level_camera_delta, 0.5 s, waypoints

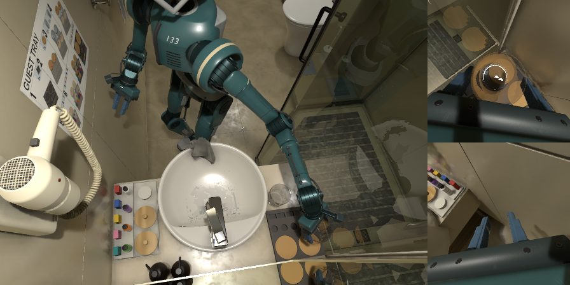R -370 930 580, -42 74 -53, -79 0 62, 35. L 412 973 103, 40 83 -39, -68 -1 -73, 90. Base. Camera 1912, 3 91 42, 100 -3 0

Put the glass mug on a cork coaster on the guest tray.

R500500500 L513525461509500510491 B500500500
